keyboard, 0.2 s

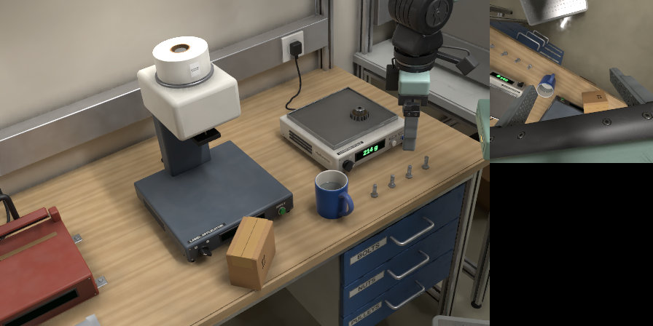R 240 581 841, 0 100 0, -22 0 -98, 110. Camera 950, -6 60 79, 100 10 0

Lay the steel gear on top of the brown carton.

> f13 w35 x12
